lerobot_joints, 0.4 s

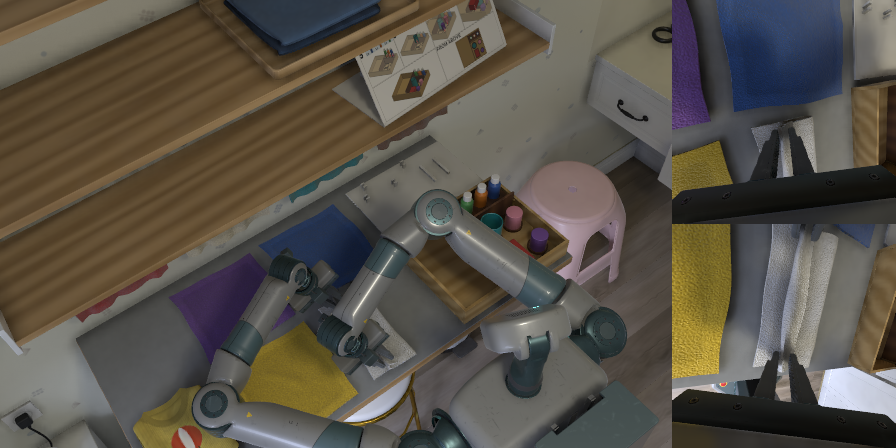R joints 117 -16 -101 98 -58 95 -75, 373 112 29, 0 -44 -90, 0 -90 44, 18. L joints 92 43 -80 107 -74 76 -115, 578 108 28, -1 -44 -90, 0 -90 44, 18. Torso joints 548. Base. Camera -320 573 1588, 55 -30 -78, -57 -82 -8
{"right_j1.pos": 117.3, "right_j2.pos": -15.9, "right_j3.pos": -101.1, "right_j4.pos": 97.8, "right_j5.pos": -57.6, "right_j6.pos": 94.6, "right_j7.pos": -74.6, "right_grip.pos": 14, "left_j1.pos": 91.6, "left_j2.pos": 42.8, "left_j3.pos": -80.5, "left_j4.pos": 107.4, "left_j5.pos": -74.5, "left_j6.pos": 76.1, "left_j7.pos": -115.4, "left_grip.pos": 14, "t1.pos": 548.4, "forward.pos": 0.0, "left.pos": 0.0, "turn_left.pos": 0.0}

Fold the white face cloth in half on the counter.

{"right_j1.pos": 117.3, "right_j2.pos": -14.7, "right_j3.pos": -100.0, "right_j4.pos": 98.6, "right_j5.pos": -58.2, "right_j6.pos": 93.1, "right_j7.pos": -74.4, "right_grip.pos": 31, "left_j1.pos": 92.8, "left_j2.pos": 42.4, "left_j3.pos": -81.0, "left_j4.pos": 107.3, "left_j5.pos": -74.8, "left_j6.pos": 78.0, "left_j7.pos": -114.8, "left_grip.pos": 31, "t1.pos": 548.4, "forward.pos": 0.1, "left.pos": 0.1, "turn_left.pos": 0.0}
